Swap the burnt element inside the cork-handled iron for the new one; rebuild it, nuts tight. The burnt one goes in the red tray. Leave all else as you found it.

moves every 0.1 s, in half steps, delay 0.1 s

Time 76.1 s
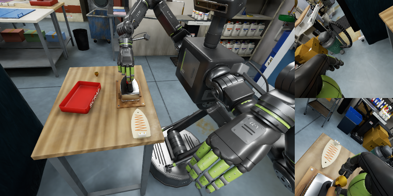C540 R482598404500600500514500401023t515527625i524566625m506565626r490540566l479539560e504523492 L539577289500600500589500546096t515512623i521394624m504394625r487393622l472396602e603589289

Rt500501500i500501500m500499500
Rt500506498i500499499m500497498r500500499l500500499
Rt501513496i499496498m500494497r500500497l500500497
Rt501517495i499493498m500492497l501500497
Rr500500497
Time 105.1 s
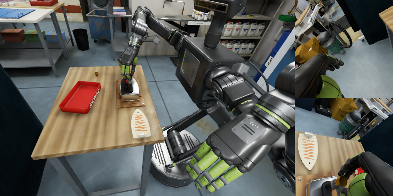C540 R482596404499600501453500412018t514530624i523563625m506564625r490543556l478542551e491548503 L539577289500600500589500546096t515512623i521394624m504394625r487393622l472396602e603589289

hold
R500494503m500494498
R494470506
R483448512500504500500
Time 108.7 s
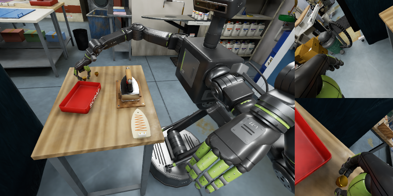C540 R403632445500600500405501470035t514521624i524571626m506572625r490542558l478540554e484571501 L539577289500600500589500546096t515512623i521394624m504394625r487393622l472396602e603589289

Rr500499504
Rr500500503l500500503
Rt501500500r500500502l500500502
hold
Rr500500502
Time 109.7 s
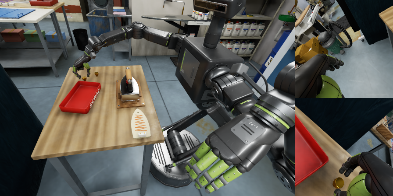C540 R404624445500600500405500470036t515521624i524572626m506572625r490540566l478539560e486566503 L539577289500600500589500546096t515512623i521394624m504394625r487393622l472396602e603589289

R573430479
R587448476500504500500e525458529
R593458473
R597462471500504497500
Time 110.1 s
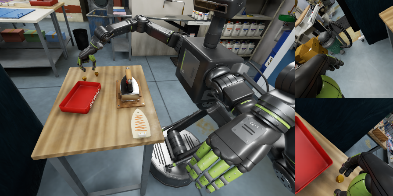C540 R420610440499600500404499472036t515521624i524572626m506572625r490540566l478539560e491557510 L539576289500600500589500546096t515512623i521394624m504394625r487393622l472396602e603589289

R597464471500504497500
R596462473
R597462471499504499500
R597462471e513464496
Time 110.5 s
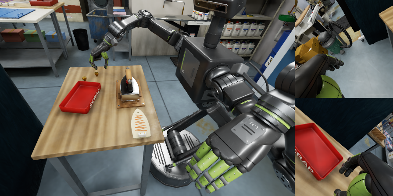C540 R441602434499600500403499474036t515521624i524572626m506572625r490540566l478539560e495552513 L539577289500600500589500546096t515512623i521394624m504394625r487393622l472396602e603589289

R596462470501504499500
R596462470
R597466471500502497500
R594472472500504497500
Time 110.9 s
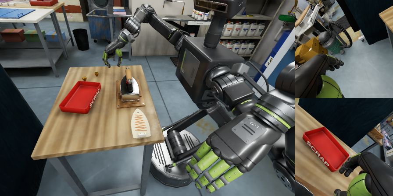C540 R462594428499600501403499477036t515521624i524572626m506572625r490540566l478539560e497543510 L539577288500600500589500546096t515512623i521394624m504394625r487393622l472396602e603589289

R579494476
R559514482499502499500e500480477
R532516492
hold
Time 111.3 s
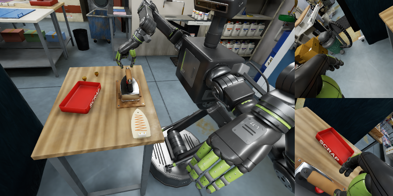C540 R477594423499600500402499479036t515521624i524572626m506572625r490540566l478539560e497539506 L539577288500600500589500546096t515512623i521394624m504394625r487393622l472396602e603589289

hold
hold
R500514500t500495500i500506500m500505500
R500530500
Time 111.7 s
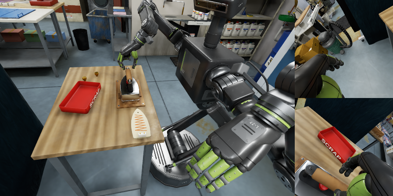C540 R478594423499600500402499479037t515521624i524572626m506573625r490540566l478539560e497539506 L539576289500600500589500546096t515512623i521394624m504394625r487393622l472396602e603589289

R499536501501500499500
R500534503
R500528503
R500520503
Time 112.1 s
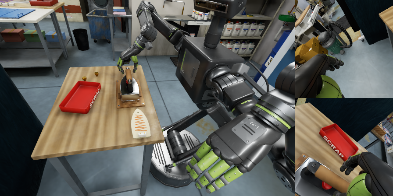C540 R478602423500600501402500479046t515516624i524578626m506577625r490540566l478539560e494543505 L539577289500600500589500546096t515512623i521394624m504394625r487393622l472396602e603589289

R500508503
R501502501
hold
hold
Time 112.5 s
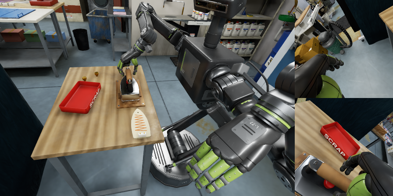C540 R478604423500600501402500479046t515516624i524578626m506577625r490540566l478539560e494543504 L539577289500600500589500546096t515512623i521394624m504394625r487393622l472396602e603589289

Rt500507500i500493500m500494500
Rt500513500i500487500m500488500
Rt500512500i500487500m500488500
Rt500510500i500493500
Rt500504499i500496499m500498499
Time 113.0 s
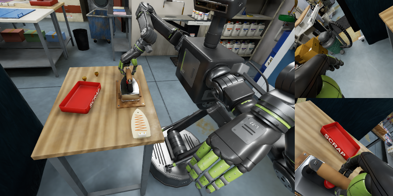C540 R478604423500600501402500479027t515525625i524567626m506567626r490540566l478539560e494543504 L539577289500600500589500546096t515512623i521394624m504394625r487393622l472396602e603589289

Rt501517494i499490496m500492496r500501498l501500498
Rt503529488i498484494m499486493r500500497
Rt503533487i497482494m499485493r500500497l501500497
Rm499485494r500500497
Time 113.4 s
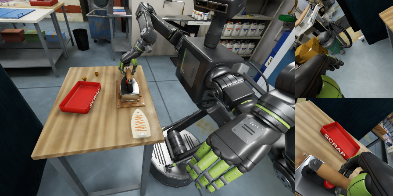C540 R478604423500600501402500479024t515527624i524566625m506566625r490540564l479539558e494543504 L539577289500600500589500546096t515512623i521394624m504394625r487393622l472396602e603589289

Rt504532487i497482494r500500497l501500497
Rr500500497
Rr500500497l500500498
Rr500500497l500500498
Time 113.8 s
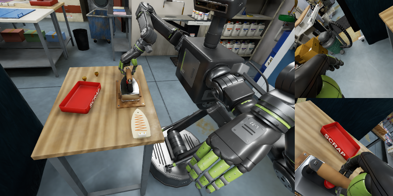C540 R478604423500600501402500479024t515527624i523566625m506566625r491540560l480539555e494543504 L539577289500600500589500546096t515512623i521394624m504394625r487393622l472396602e603589289

R500496503
R500490503r499501498l500501498
R500480503
R499468501
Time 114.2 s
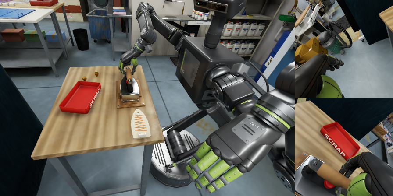C540 R478603423500600501402500479024t515527624i523566625m506566625r490540558l479540552e495542505 L539577289500600500589500546096t515512623i521394624m504394625r487393622l472396602e603589289

R500462503r500501499l500501499
R500474503
R500488503
Rr500502499l500501500
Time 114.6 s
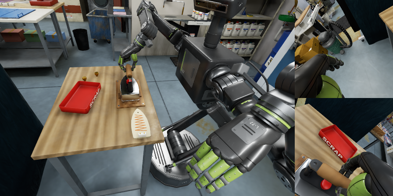C540 R478597423500600501402500479024t515527624i523566625m506566625r490541557l478541551e496541505 L539577289500600500589500546096t515512623i521394624m504394625r487393622l472396602e603589289

hold
R500494500
R497470503
R492450509e519480510
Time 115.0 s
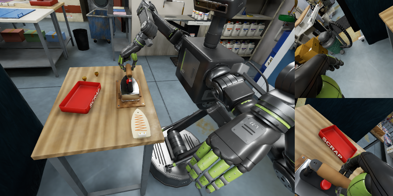C540 R477595423500600501402500479024t515527624i523566625m506566625r490543556l478542551e496540505 L539577289500600500589500546096t515512623i521394624m504394625r487393622l472396602e603589289

R469464532
R447494555
R433524566
R432544565
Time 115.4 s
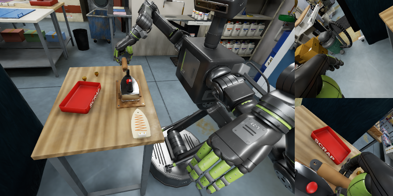C540 R467593432500600501402500479024t515527624i523566625m506566625r490543556l478542551e500544515 L539576289500600500589500546096t515512623i521394624m504394625r487393622l472396602e603589289

R435550562
R435550562
R435550562e515538537
R436550563
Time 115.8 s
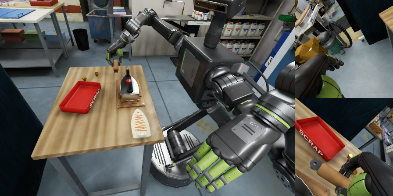C540 R453604445501600501402501479024t515527624i523566625m506566625r490543556l478542551e502554524 L539576289500600500589500546096t515512623i521394624m504394625r487393622l472396602e603589289

R436552563
R439556560
R447564552
R457574542
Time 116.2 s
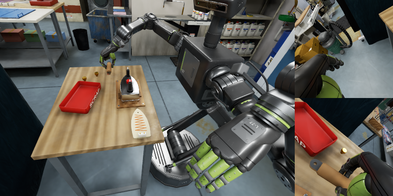C540 R439617458501600501402501479024t515527624i523566625m506566625r490543556l478542551e504562528 L539576289500600500589500546096t515512623i521394624m504394625r487393622l472396602e603589289

R475576526
R490566510
R499546501e496512499
R503528500t503532487e497504497
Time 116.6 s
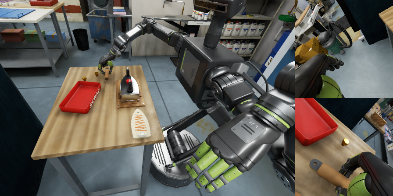C540 R436631461501600500402501479024t515527624i523566625m506566625r490543556l478542551e503568528 L539576289500600500589500546096t515512623i521394624m504394625r487393622l472396602e603589289

R503510500
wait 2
R501500501
Rt502525492i499486496m500488496
Rt501509498i500495499m500496499
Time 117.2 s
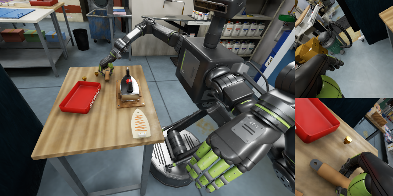C540 R436633461500600500402500479024t515527624i523566625m506566625r490543556l478542551e503568528 L539576289500600500589500546096t515512623i521394624m504394625r487393622l472396602e603589289

Rt500499500i500501500m500501500
Rt500497500i499503500m500503500
Rt500496500i499505500m500505500
Rt500489500i500511500m500512500r500498504l501498502
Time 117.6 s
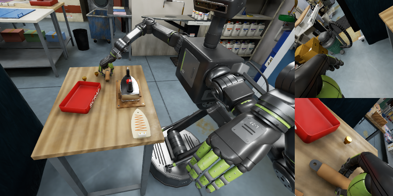C540 R436633461500600500402500479029t514524624i523568626m506569625r490543556l478542551e503568528 L539576289500600500589500546096t515512623i521394624m504394625r487393622l472396602e603589289

Rt501491500i500508500m500508500r500499504l500499503
Rt501495500r500498507l500498506
Ri500501500
Rt500501500r500500503l500500503
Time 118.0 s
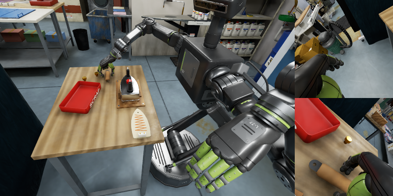C540 R436633461500600500402500479047t515516624i523577626m506578625r490541562l478540556e503568528 L539576289500600500589500546096t515512623i521394624m504394625r487393622l472396602e603590289

Rr500500502l501500502
Rr500500502
hold
Rr500500501l500500501
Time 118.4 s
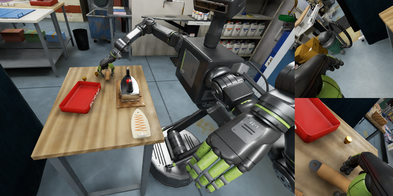C540 R436633461500600500402500479046t515516624i523577626m506578625r490541565l479539559e503568528 L539576289500600500589500546096t515512623i521394624m504394625r487393622l472396602e603589289

hold
hold
R500474500
R501446499
R511424494
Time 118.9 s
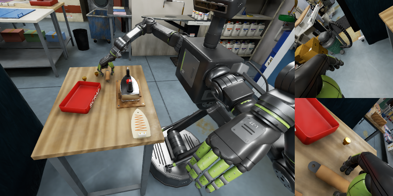C540 R436627461500600500402500479046t515516624i523577626m506578625r490541566l479539559e504566529 L539576289500600500589500546096t515512623i521394624m504394625r487393622l472396602e603589289

R524414487
R541420475
R557434464e506468497
R569444455e501464490
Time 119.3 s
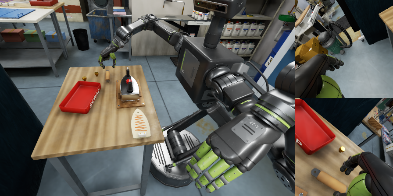C540 R444611456500600500402500479046t515516624i523577626m506578625r490541566l479539559e506560529 L539576289500600500589500546096t515512623i521394624m504394625r487393622l472396602e603589289

R573448454
R573452454
R571452455
R573454454
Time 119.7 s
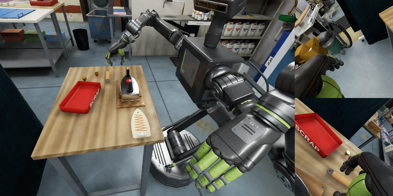C540 R460600445500600501402500479046t515516624i523577626m506578625r490541566l479539559e505553526 L539577289500600500589500546096t515512623i521394624m504394625r487393622l472396602e603589289

R571458455
R563476461
R549496469
R527504484
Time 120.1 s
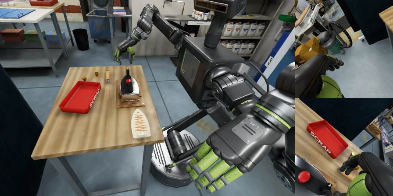C540 R474595437500600501402500479046t515516624i523577626m506578625r490541566l479539559e503546519 L539577288500600500589500546096t515512623i521394624m504394625r487393622l472396602e603589289

hold
hold
hold
hold
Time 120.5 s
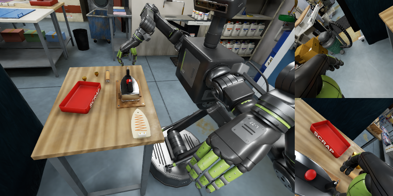C540 R475595436500600501402500479046t515516624i523577626m506578625r490541566l479539559e502546519 L539577289500600500589500546096t515512623i521394624m504394625r487393622l472396602e603589289

hold
hold
R499500501
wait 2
R500512503t500505500i500495500m500495500e501498501
R500524503
R500528503499500501500i500494500m500495500
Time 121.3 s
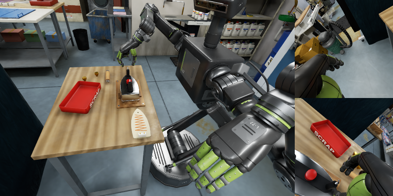C540 R475598436500600501402500479039t515520624i523574626m506574625r490541566l479539559e502546519 L539577289500600500589500546096t515512623i521394624m504394625r487393622l472396602e603589289

R500530503t500501500i500499500m501500500
R501530504t500509499i500495499m500496499r500500499l500500499
R500528503t500502500i500499500m500498500r500500501l501500500
R500522503t501510498i500493499m500494499r500500499l500500499
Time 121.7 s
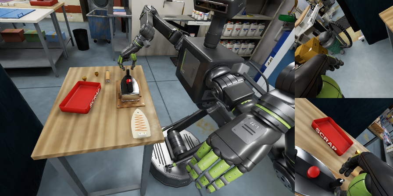C540 R475605436500600500402500479029t515526624i523569625m506570625r490541565l479539559e500549519 L539577289500600500589500546096t515512623i521394624m504394625r487393622l472396602e603589289

R501516501t500498500i500501500m500500501r500500501l500500501
R501510501
Rt499495501
Rm500501500
